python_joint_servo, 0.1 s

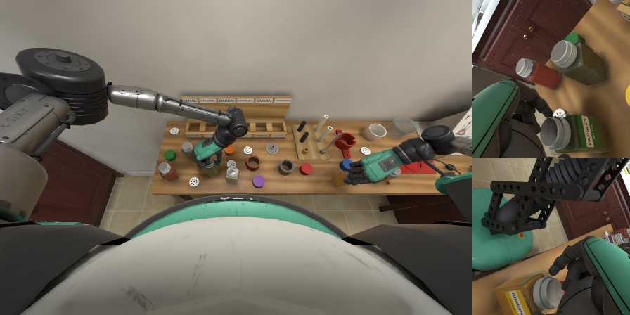R joints 50 90 -89 92 131 -66 -149, 259 -420 897, 21 15 -97, -55 84 1, 33, tips 15 14 124, 15 79 125, 6 44 75, -10 40 66, -21 39 59. L joints 78 17 -116 95 82 -102 168, 313 103 896, -26 1 -97, -1 -100 -1, 33, tips 15 -14 124, 15 -80 125, 6 -44 74, -10 -40 66, -22 -40 60. Torso joints 396. Base. Head 0 63. Camera 68 0 1434, 44 0 -90, 0 -100 0
right.servo_j([0.869, 1.566, -1.562, 1.610, 2.291, -1.160, -2.599])
right.gripper.move(0.033)
right.move_thumb(0.015, 0.014, 0.124)
right.move_index(0.015, 0.079, 0.125)
right.move_middle(0.006, 0.044, 0.075)
right.move_ring(-0.010, 0.040, 0.066)
right.move_little(-0.021, 0.039, 0.059)
left.servo_j([1.364, 0.291, -2.020, 1.650, 1.432, -1.772, 2.929])
left.gripper.move(0.033)
left.move_thumb(0.015, -0.014, 0.124)
left.move_index(0.015, -0.080, 0.125)
left.move_middle(0.006, -0.044, 0.074)
left.move_ring(-0.010, -0.040, 0.066)
left.move_little(-0.022, -0.040, 0.060)
torso.move(0.396)
base.move(0.000, 0.000, 0.000)
head.move(-0.002, 1.100)

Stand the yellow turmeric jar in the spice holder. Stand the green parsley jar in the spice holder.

right.servo_j([0.871, 1.566, -1.561, 1.612, 2.290, -1.160, -2.597])
right.move_middle(0.007, 0.044, 0.074)
right.move_little(-0.022, 0.039, 0.060)
left.move_middle(0.007, -0.044, 0.075)
left.move_ring(-0.010, -0.040, 0.065)
